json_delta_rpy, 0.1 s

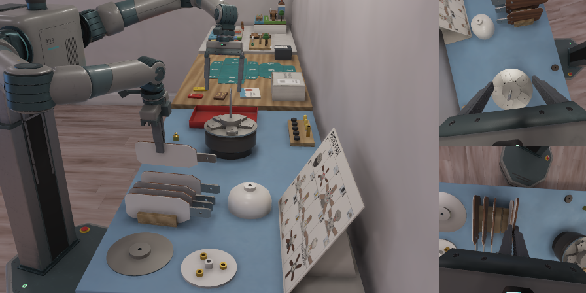R 546 -124 187, -3 16 -99, -15 98 17, 5. L 618 249 272, 5 -27 -96, -99 -15 0, 109. Base. Camera 1147 -1209 771, -32 85 -43, 94 35 -1

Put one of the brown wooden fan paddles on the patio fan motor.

{"right": {"position": {"x": -7.5, "y": 16.9, "z": 9.3}, "rotation": {"roll": 7.4, "pitch": 0.6, "yaw": -0.4}, "grip": 0.00}, "left": {"position": {"x": -8.2, "y": -16.2, "z": 11.8}, "rotation": {"roll": 1.3, "pitch": 0.6, "yaw": 7.4}}}
